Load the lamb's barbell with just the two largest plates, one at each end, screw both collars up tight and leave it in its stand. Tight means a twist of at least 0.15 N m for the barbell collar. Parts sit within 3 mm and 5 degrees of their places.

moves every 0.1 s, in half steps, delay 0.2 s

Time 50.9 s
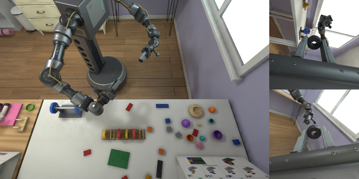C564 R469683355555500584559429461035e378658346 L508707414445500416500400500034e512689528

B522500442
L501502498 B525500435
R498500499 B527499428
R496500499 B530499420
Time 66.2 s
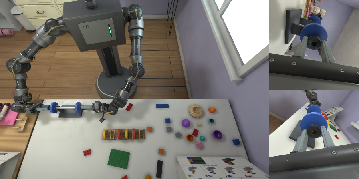C564 R348719323600500500500444417035e297679387 L405719323400500500500401513035e501690380

R500498500627500498500 L500500500373500502500
R500498500629500499500 L500502500371500501500
R500500500629500499500 L500502500371500501500
R500500500629500499500 L502502501371500501500
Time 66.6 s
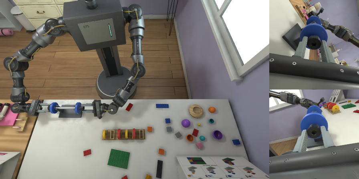C564 R348719323600500500500523403035e296676388 L405719323400500500501443582035e503688380

R500500500627500498500 L502502501371500501500
R498498499627500500500 L502502501371500499500
R498500499627500498500 L502502501371500499500
R498498499627500498500e511494476 L502502499371500501500
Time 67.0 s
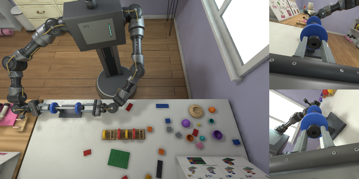C564 R348719323600500500500588452035e295674387 L405719323400500500500523597035e503687379

R498500499627500498500 L502502499371500501500
R498498499604500500500 L502502499396500500500
R498498499560500500500 L503502497440500500500
hold
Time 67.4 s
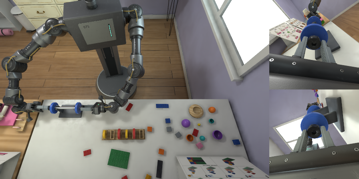C564 R348719323600500499500596529035e298674383 L404719323400500500500586552034e500686378

hold
hold
hold
hold
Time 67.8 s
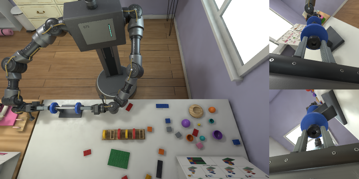C564 R348719323600500499500592538035e298673382 L404719323400500501500590543034e499686378

R498500499480500498514 L502502499519500499514
R498500499459500499509 L502502499540500499510
R498500499423500501500 L502502499577500499500
R499500502394500502500 L500498500604500498500
R499500502375500502500 L500498500623500497500
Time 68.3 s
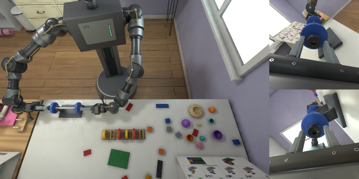C564 R348719323600500500500599516046e297674384 L405719323400500501500578563044e500687378

R502500501371500501500 L500498500630500497500
R501500498371500501500 L500500500630500497500
R502500501371500501500 L500500500629500499500
R502500501373500502500 L500500500627500498500
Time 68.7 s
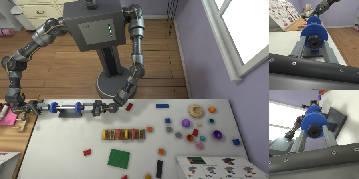C564 R348719323600500500500579439044e295674387 L405719323400500501501507600044e503687379

R501500502373500502500 L499498502627500498500
R500500500373500500500 L500498500627500498500
R500500500373500500500 L500500500627500498500
R502500501373500500500 L500500500627500498500
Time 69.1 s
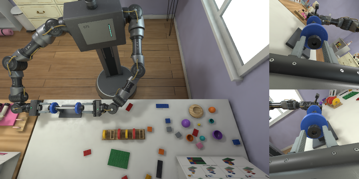C564 R348719323600500500500497400044e295676388 L405719323400500500501424565044e503689380

R502500501373500502500e509516496 L498500501627500498500
R502500501371500501500 L499500502627500498500
R500498500379500502500 L500500500619500498500e471500498
R502500501419500500500 L500500500582502498500
